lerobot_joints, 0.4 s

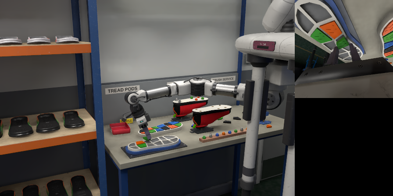R joints -46 94 -101 56 -75 104 15, 429 559 66, -1 -37 -93, 100 -6 1, 34. Torso joints 630. Base. Camera -907 768 597, 96 -15 -23, -16 -99 -2
{"j1.pos": -46.0, "j2.pos": 94.1, "j3.pos": -101.0, "j4.pos": 55.8, "j5.pos": -75.5, "j6.pos": 104.5, "j7.pos": 14.7, "grip.pos": 31, "t1.pos": 629.9, "forward.pos": 0.0, "left.pos": 0.0, "turn_left.pos": 0.0}

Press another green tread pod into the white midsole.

{"j1.pos": -45.6, "j2.pos": 93.5, "j3.pos": -101.0, "j4.pos": 56.5, "j5.pos": -75.3, "j6.pos": 104.0, "j7.pos": 15.4, "grip.pos": 21, "t1.pos": 629.9, "forward.pos": 0.0, "left.pos": 0.1, "turn_left.pos": 0.0}
